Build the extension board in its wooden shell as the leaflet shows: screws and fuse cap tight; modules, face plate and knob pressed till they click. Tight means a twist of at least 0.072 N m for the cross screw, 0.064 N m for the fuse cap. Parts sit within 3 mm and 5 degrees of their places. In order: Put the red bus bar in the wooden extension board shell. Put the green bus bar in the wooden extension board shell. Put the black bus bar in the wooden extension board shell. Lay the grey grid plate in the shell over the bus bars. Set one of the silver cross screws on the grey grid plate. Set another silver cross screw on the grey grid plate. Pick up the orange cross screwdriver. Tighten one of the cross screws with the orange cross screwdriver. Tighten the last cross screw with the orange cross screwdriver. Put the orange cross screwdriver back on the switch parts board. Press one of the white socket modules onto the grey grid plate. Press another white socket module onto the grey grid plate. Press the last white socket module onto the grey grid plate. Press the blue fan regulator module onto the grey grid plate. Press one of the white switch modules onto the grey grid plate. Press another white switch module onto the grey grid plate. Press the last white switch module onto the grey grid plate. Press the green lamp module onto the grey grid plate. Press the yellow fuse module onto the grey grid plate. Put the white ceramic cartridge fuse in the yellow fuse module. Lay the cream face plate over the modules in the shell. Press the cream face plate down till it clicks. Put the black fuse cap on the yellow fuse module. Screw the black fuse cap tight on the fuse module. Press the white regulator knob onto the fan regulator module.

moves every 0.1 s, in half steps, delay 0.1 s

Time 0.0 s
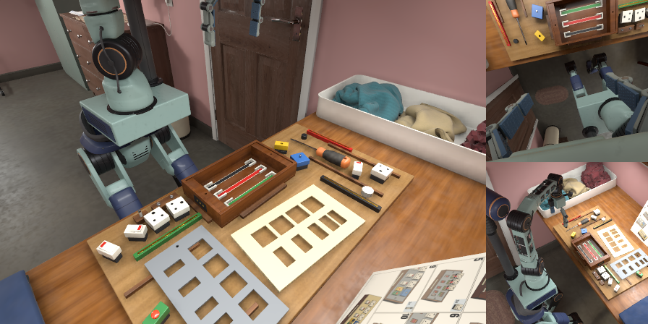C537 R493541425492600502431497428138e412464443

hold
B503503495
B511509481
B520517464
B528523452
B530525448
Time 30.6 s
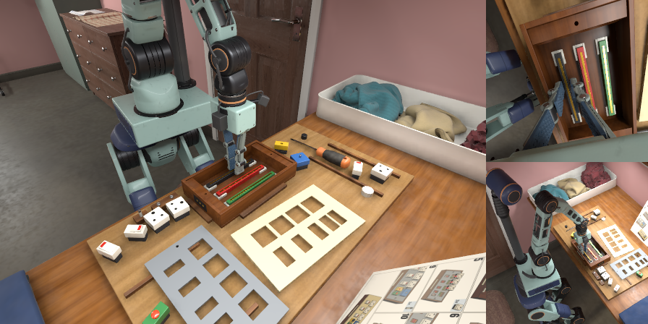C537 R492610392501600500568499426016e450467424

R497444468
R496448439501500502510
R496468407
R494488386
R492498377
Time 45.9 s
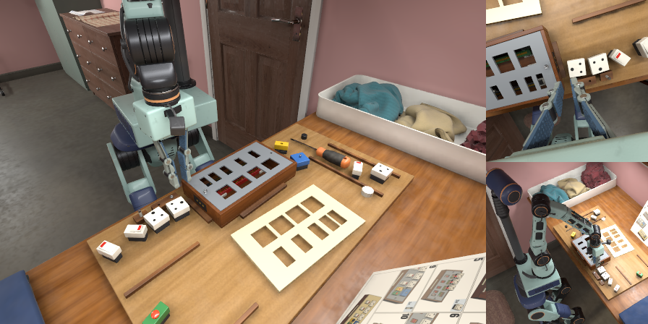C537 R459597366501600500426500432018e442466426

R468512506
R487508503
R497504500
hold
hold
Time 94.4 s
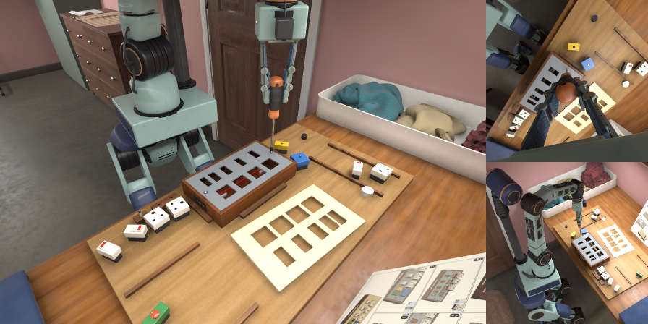C537 R517565400500600500599500487031e442464437

R499506498500614500500
R499506498500614500500
R499506498500612500500
R498504501500612500500
R498504501500614500500
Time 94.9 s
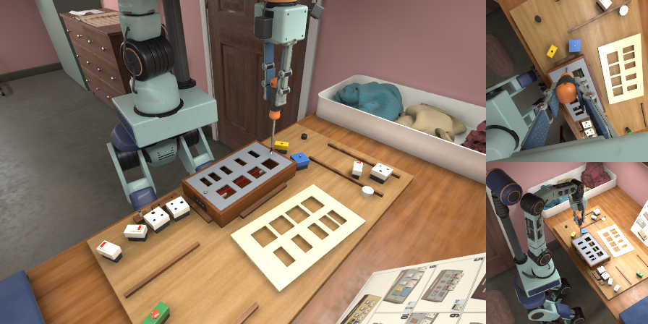C537 R517565400500600500536500407031e442464437

R498504501500612500500
R500504500501614502500
R498504501501614502500
R498504501500612500500
R498504501500614500500
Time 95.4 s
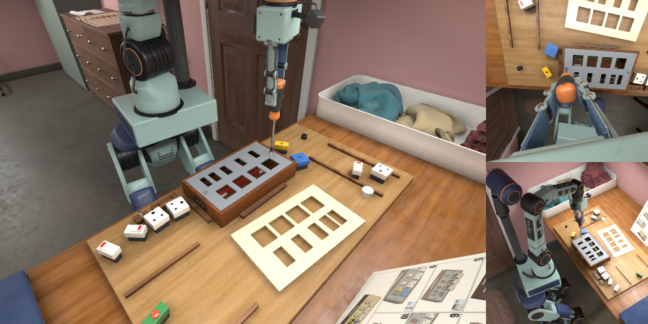C537 R516565400500600500435500424031e442464437

R500504503500612500500
R500504503500614500500
R500504503500612500500
R501504502501612502500
R501504502501614502500
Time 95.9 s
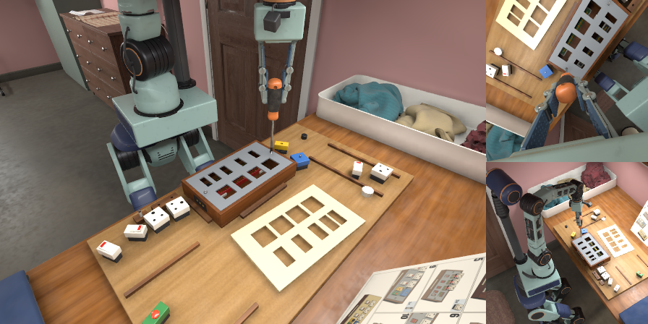C537 R516565401500600500402500520031e442464437

R501504502500614500500
R501504502500614500500
R501502502500606500500
R501496502500564500500
R500490500500514500500
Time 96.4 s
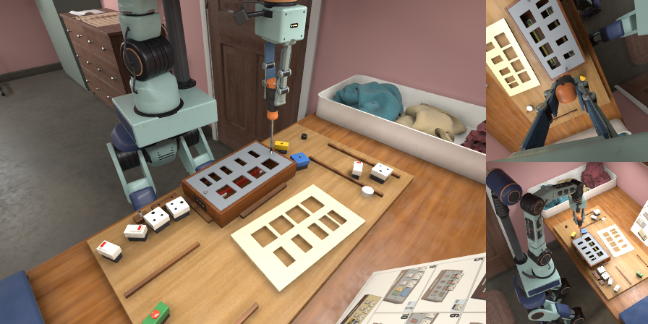C537 R517565401500600500464500593031e442464437

R500490500500456500500
R500496500500412500500
R497500500500392500500
R497500500500388500500
R499500498500390500500
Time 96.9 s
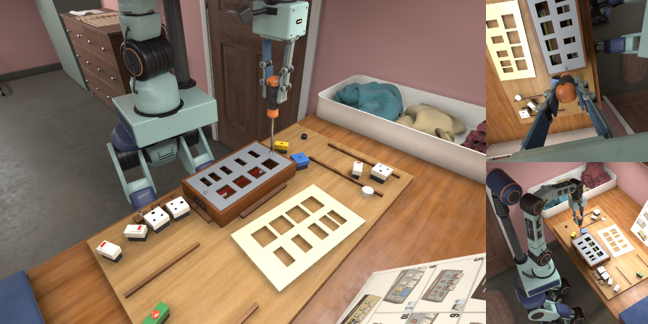C537 R516564401500600500416500554031e441464438

R502500499500388500500
R500500497500388500500
R499500498500390500500
R499500498500388500500
R502498499500388500500
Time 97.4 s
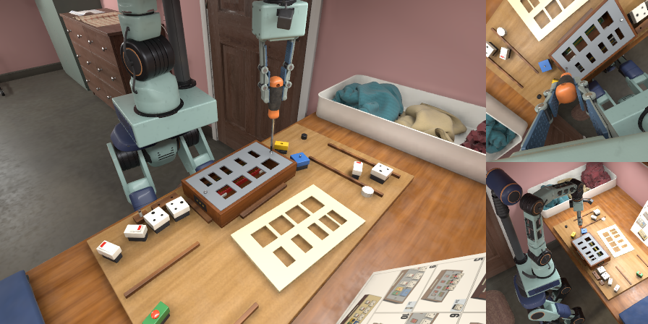C537 R516564401500600500412500453031e441464437

R502498499500388500500
R500500497500390500500
R500500497500388500500
R502500499500388500500
R501500502498388501500
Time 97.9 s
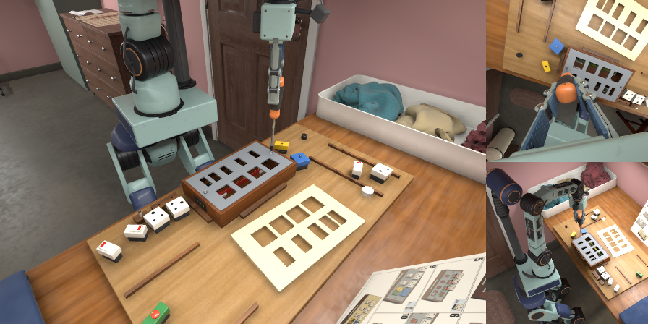C537 R516563400500600501489501401031e442464437

R501500502500388500500
R501500502500390500500
R502500499500388500500
R501500502500388500500
R501500502500390500500
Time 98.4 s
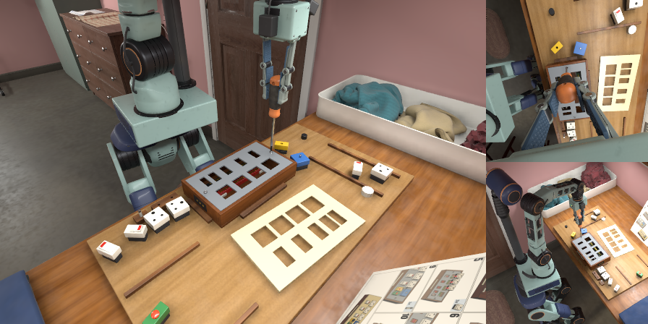C537 R517564400499600500587501451031e442464437

R501498502500388500500
R500500500502396499500
R500506500502434499500
R500512500
hold
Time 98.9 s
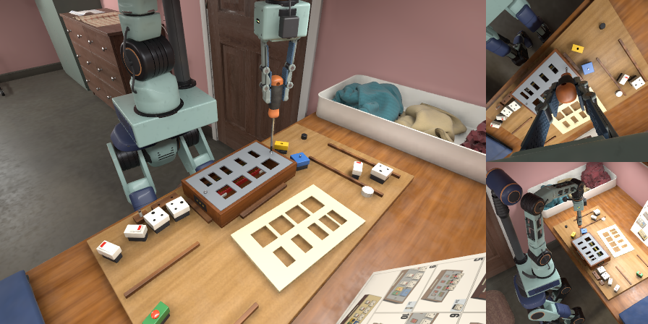C537 R517564400500600501595500530031e442464437

R498504501500500500500
hold
hold
R500504500500548500500
R499504498500596500500
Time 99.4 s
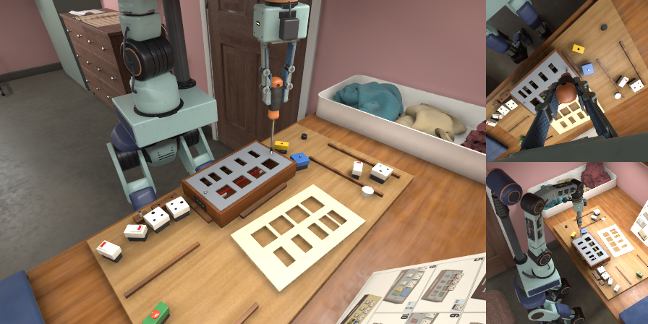C537 R517565401500600500596500527031e442464437

R499504498500612500500
R499504498500614500500
R499504498500616500500
R499504498500614500500
R499504498500612500500
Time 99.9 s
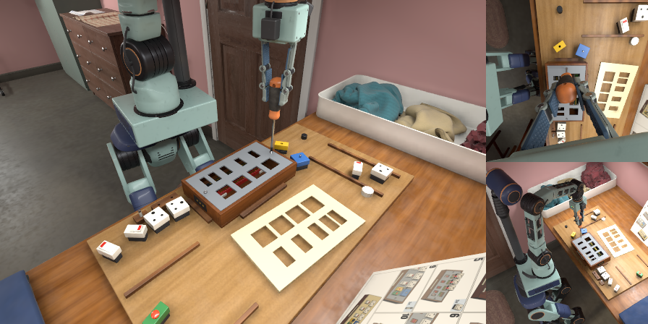C537 R517565400500600500571500430031e442464437

R499504498500614500500
R498504501500616500500
R498504501500614500500
R498504501500614500500
R498504501500612500500
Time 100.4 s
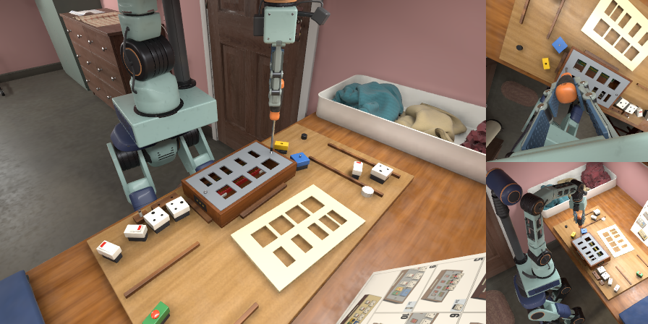C537 R516565400500600500472500404031e442464437

R498504501500612500500
R500504500500614500500
R501504502501614502500
R501504502500614500500
R500504503500616500500
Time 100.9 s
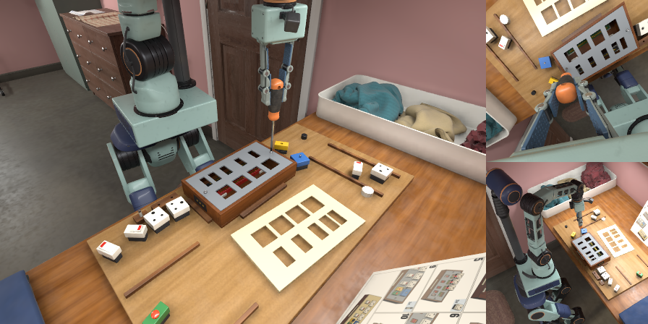C537 R516565401500600501402500478031e442464437

R500504503500614500500
R501504502500612500500
R501504502500614500500
R501504502500614500500
R503502500500606500500
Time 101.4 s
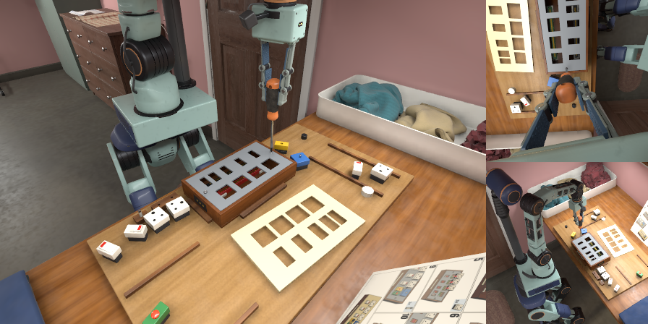C537 R517565401500600500426500567031e442464437

R502496499500566500500
R500492500500518500500
R498492501500458500500
R498496501500410500500
R499498498500392500500
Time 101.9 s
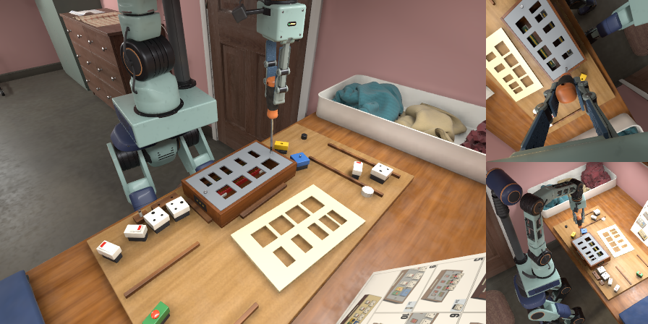C537 R517564401500600500454500589031e442464437

R499500498500390500500
R499500498500386500500
R499500498501388502500
R499498498501388502500
R502500499500388500500
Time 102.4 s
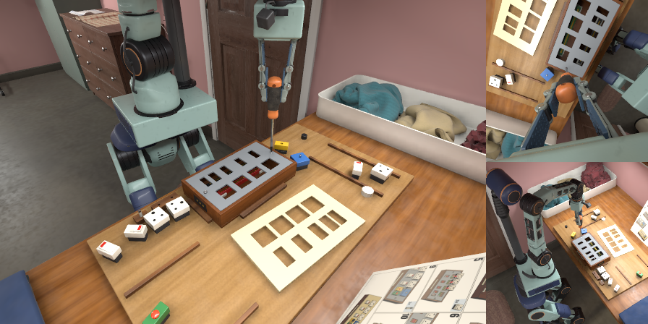C537 R516564401500600500400500504031e442464437

R500500500500388500500
R499500498500388500500
R500500497500388500500
R502500499500388500500
R502500499500388500500
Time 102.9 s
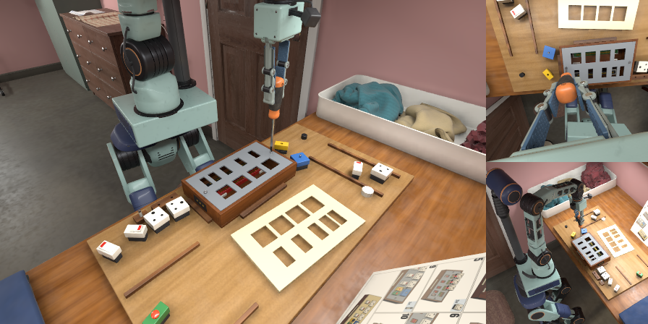C537 R516564400500600500448500414031e442464437

R502500499500390500500
R502498499500390500500
R502498499500390500500
R501500502500386500500
R501500502500388500500
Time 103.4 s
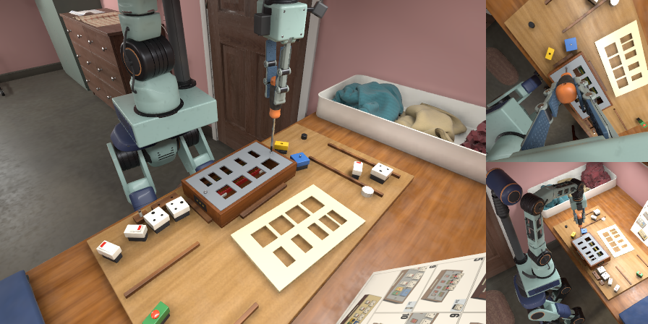C537 R517564400500600500551500414031e442464437

R501500502500388500500
R501500502500388500500
R501500502500388500500
R501500502500394500500
R500506500500436500500
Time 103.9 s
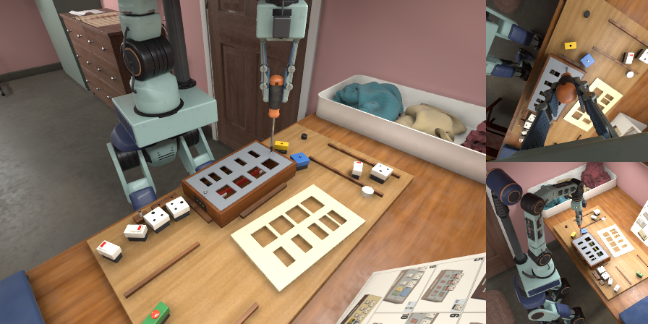C537 R517564401499600500599501513031e442464437

R500510500
R500508500
R500504500500500500500
hold
hold
R499504498500548500500
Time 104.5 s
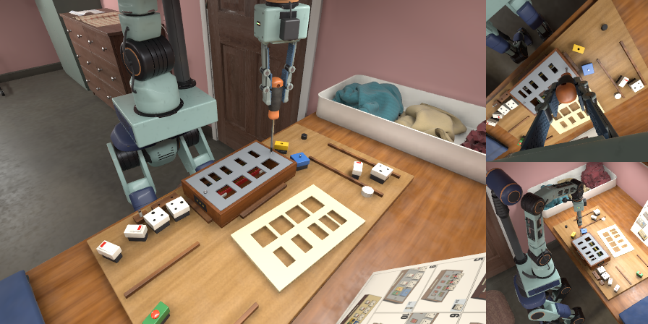C537 R517565401500600500595500531031e443464437

R499504498500596500500
R499504498500610500500
R499504498500612500500
R499504498500614500500
R497504500500614500500
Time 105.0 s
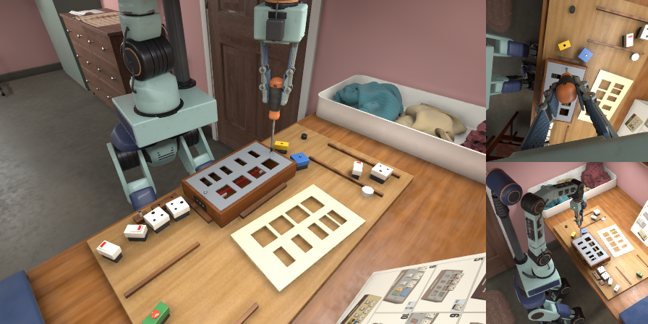C537 R517565400500600500590500456031e443464436

R498504501500614500500
R498504501500614500500
R498504501500614500500
R498504501500614500500
R498504501500614500500
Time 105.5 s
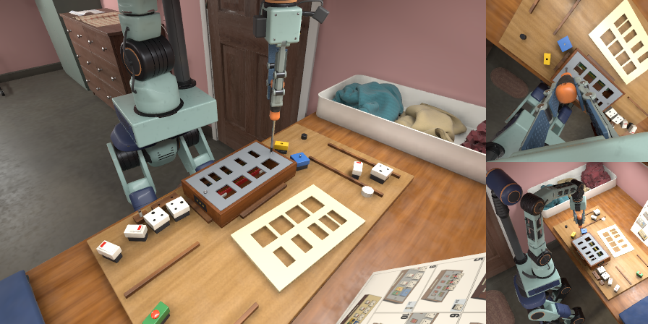C537 R516565400500600500494500400031e442464437

R500504500500614500500
R500504500500614500500
R500504500500616500500
R498504501500614500500
R498504501500614500500
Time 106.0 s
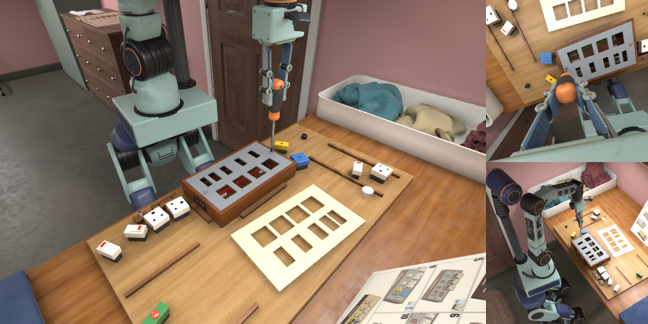C537 R516565401500600500410500457031e442464437

R498504501500616500500
R500504500500614500500
R500504500500614500500
R501504502500614500500
R501504502500612500500
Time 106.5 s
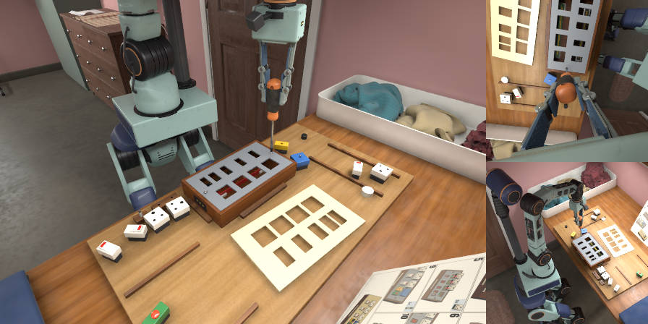C537 R517565401500600500419500559031e442464437

R500502500501606502500
R500498500501566502500
R500492500500516500500
R498490501500456500500
R500494500500410500500
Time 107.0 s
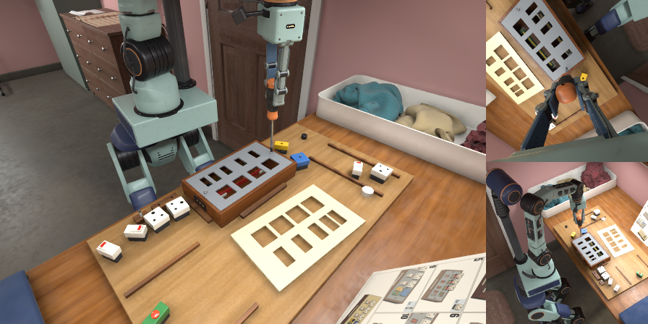C537 R517564401500600500462500592031e442464437

R500500500500392500500
R499500498500390500500
R499500498500390500500
R499500498500388500500
R499500498500388500500
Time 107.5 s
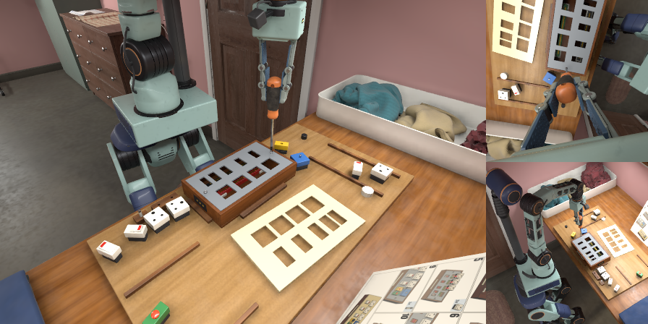C537 R516564401500600500401500515031e442464437

R499498498500390500500
R500498497500388500500
R502500499500388500500
R502500499500388500500
R502500499500388500500
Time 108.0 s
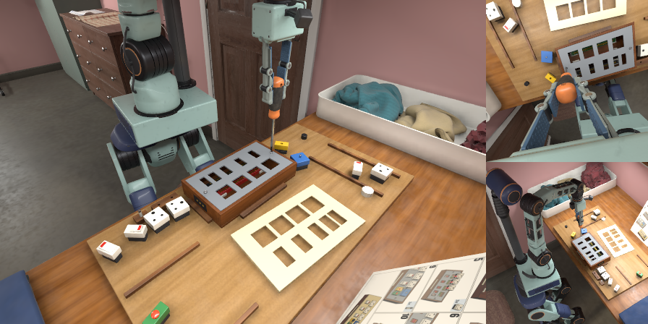C537 R516564400500600501440500420031e442464437

R502500499500388500500
R500500500500386500500
R500500500500388500500
R500500500500388500500
R503500500500388500500
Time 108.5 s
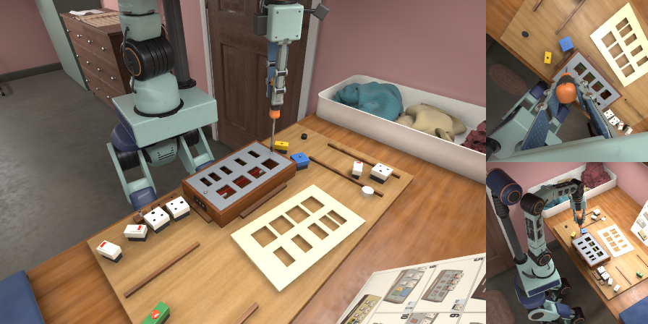C537 R517564400500600501531501405031e442464437

R503500500500388500500
R501500502500386500500
R501498502499388498500
R500498500499388498500
R500500500500396500500
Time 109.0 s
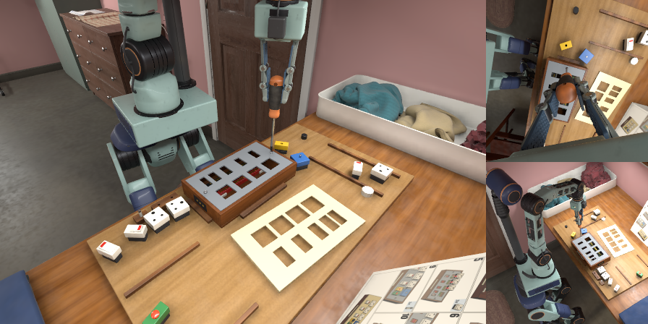C537 R517564400500600500600500492031e442464437

R500508500501436502500
R500512500500478500500
hold
R500504500
hold
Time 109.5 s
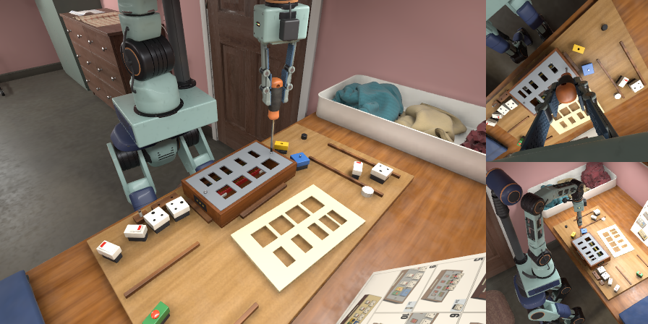C537 R517565401500600500595500532031e443464437

hold
R500504500500548500500
R499504498500596500500
R499504498500612500500
R499504498500614500500
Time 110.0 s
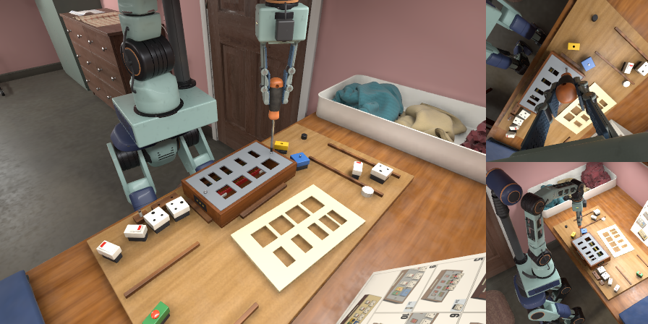C537 R517565400500600500599500487031e443464436

R499504498500614500500
R499504498500614500500
R498504501500614500500
R498504501500614500500
R498504501500614500500
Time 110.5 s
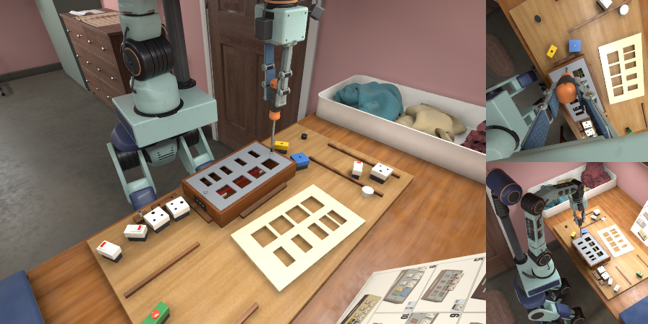C537 R517565400500600500536500407031e442464437

R498504501500616500500
R498504501500614500500
R498504501500614500500
R500504500500614500500
R500504500500614500500
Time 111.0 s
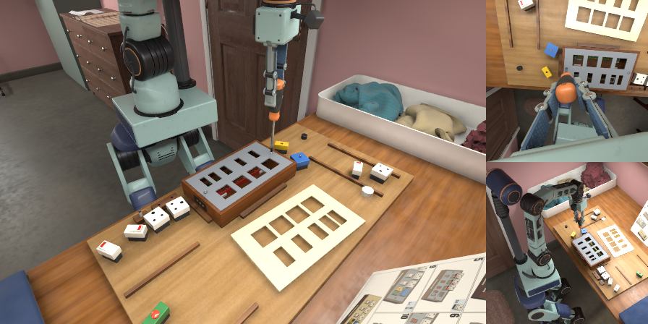C537 R516565400500600500436500424031e442464437

R501504502500614500500
R500504503500614500500
R501504502500614500500
R501504502500614500500
R501504502500616500500
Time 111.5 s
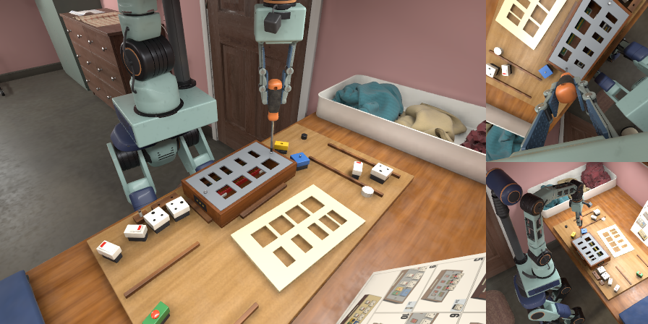C537 R516565401500600500400500509031e442464437

R500504500500616500500
R500504500500616500500
R500502500500606500500
R500498500500566500500
R500492500501516502500
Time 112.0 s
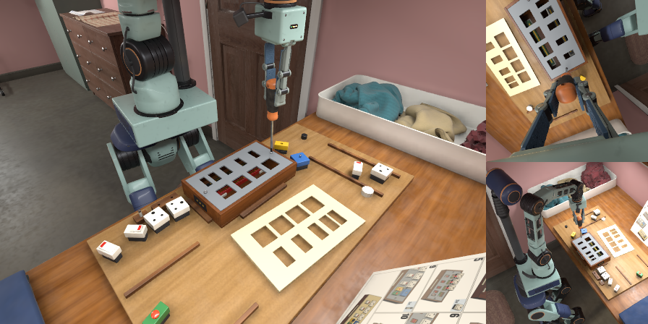C537 R517565401500600500464500593031e442464437

R500490500501456502500
R500496500500410500500
R499500498500392500500
R499500498500390500500
R499500498500388500500
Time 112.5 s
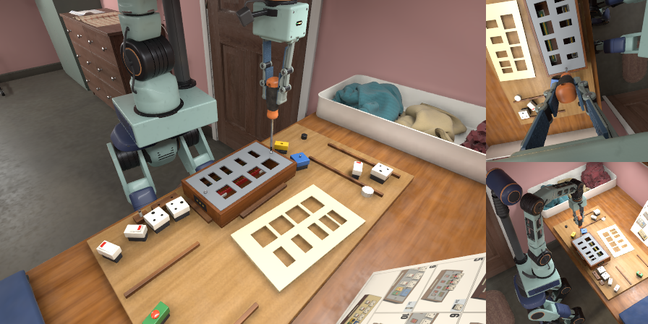C537 R516564401499600500416499555031e442464437

R498500501500388500500
R500498500500388500500
R500498497500388500500
R500500497500388500500
R500500500500390500500
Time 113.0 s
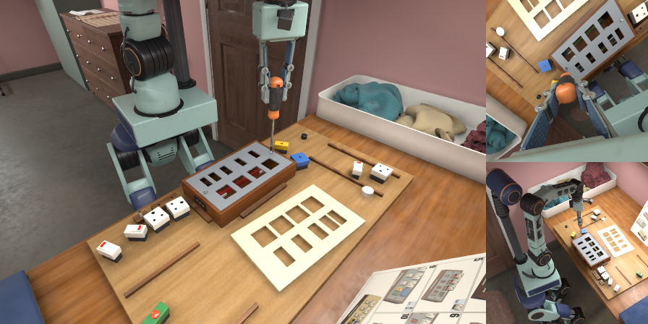C537 R516564400500600500412500452031e442464437

R500500500500388500500
R502500499500388500500
R502500499500390500500
R502500499500388500500
R502500499500386500500
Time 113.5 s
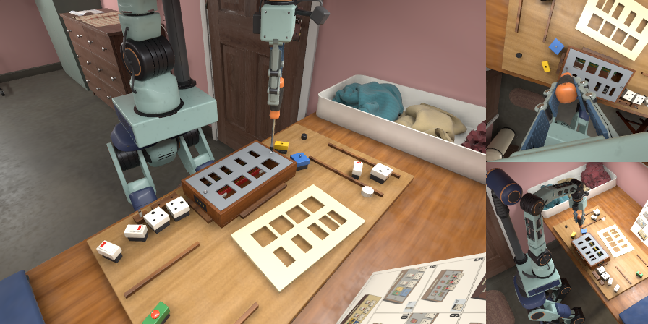C537 R517564400500600500499500400031e442464437

R502500499500388500500
R500498500500390500500
R501498502500388500500
R501500502500388500500
R501500502500388500500
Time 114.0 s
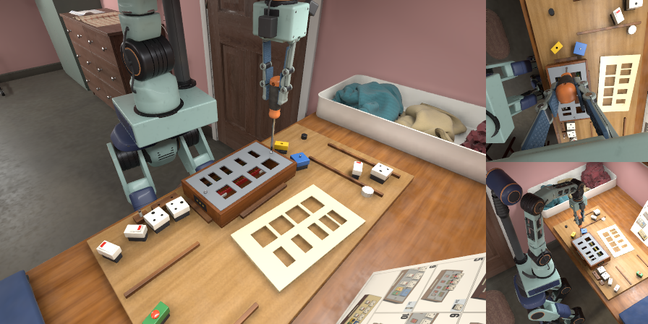C537 R517564400500600500587500451031e442464437

R501500502500388500500
R501500502500396500500
R500506500500434500500
R500510500
R500508500
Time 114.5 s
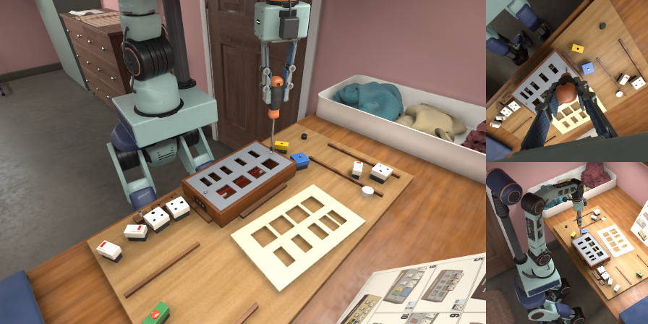C537 R517565400500600500595500531031e443464436

R500504500500500500500
hold
hold
R500504500500548500500
R499504498500596500500
R499504498500614500500
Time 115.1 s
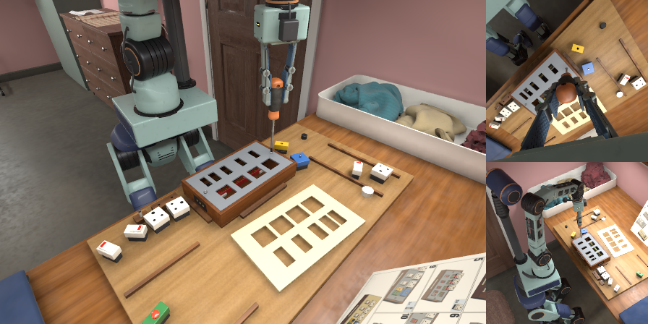C537 R517565400500600500598500518031e443464436

R499504498500614500500
R498504501500612500500
R498504501500614500500
R497504500500614500500
R499504498500614500500
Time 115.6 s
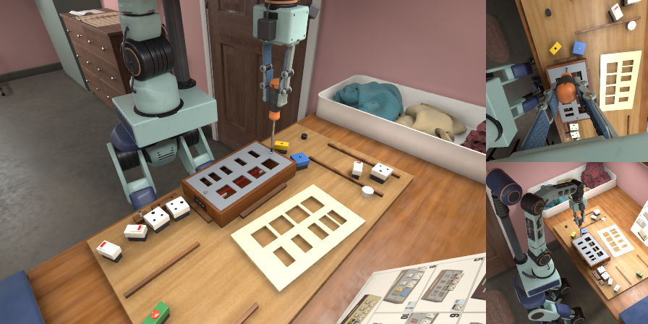C537 R517565400500600500555500416031e442464437

R499504498500614500500
R500504500500614500500
R498504501500616500500
R498504501500614500500
R498504501500616500500
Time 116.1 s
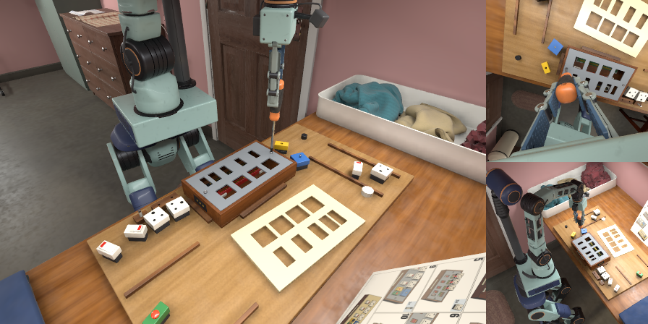C537 R516565400500600500453500412031e442464437

R498504501500614500500
R498504501500614500500
R500504500500614500500
R501504502501614502500
R501504502501616502500
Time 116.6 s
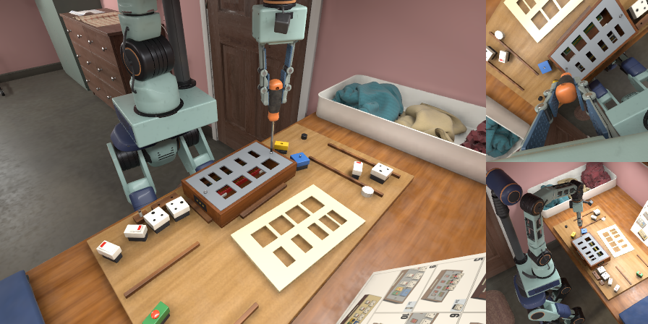C537 R516565401500600500400500499031e442464437

R500504503500614500500
R500504503500614500500
R501504502500616500500
R502504499501606502500
R500498500501566502500
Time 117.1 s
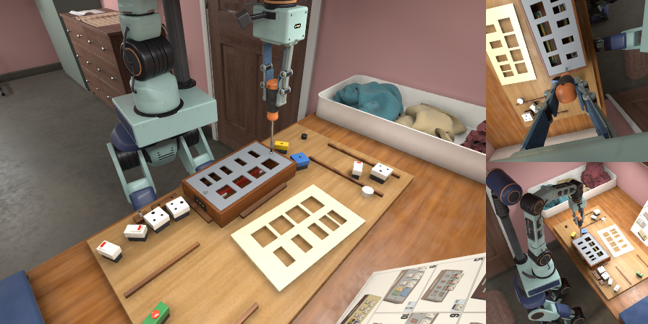C537 R517565401500600500451500587031e442464437

R498492501500516500500
R498492501500458500500
R499496498502412499500
R499500498502392499500
R499498498500386500500
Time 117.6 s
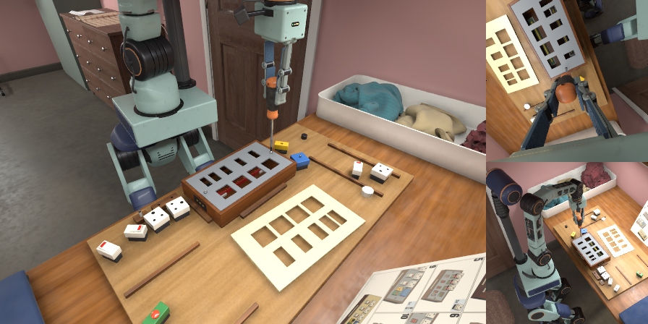C537 R517564401500600501430500572031e442464437

R499498498500386500500
R499500498500388500500
R499500498500388500500
R500500500500388500500
R502500499500388500500
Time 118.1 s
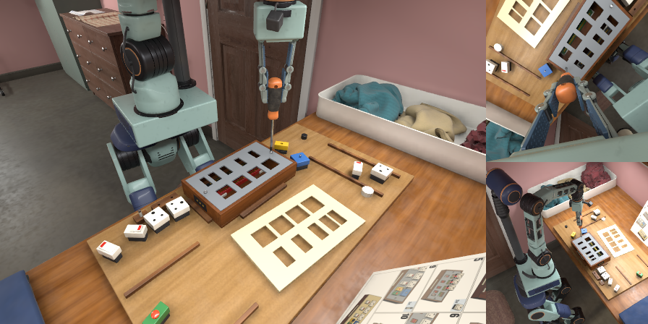C537 R516564401500600501404500473031e442464437

R502500499500388500500
R500500497500388500500
R500500497500388500500
R502500499500386500500
R500500500500388500500
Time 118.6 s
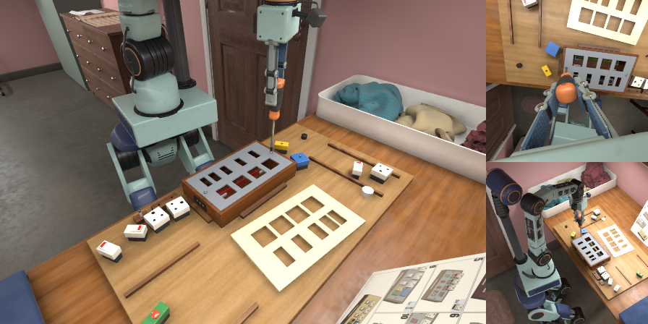C537 R516564400500600501478501402031e442464437

R500500500500388500500
R502498499500388500500
R503498500500388500500
R501500502500388500500
R501500502500388500500
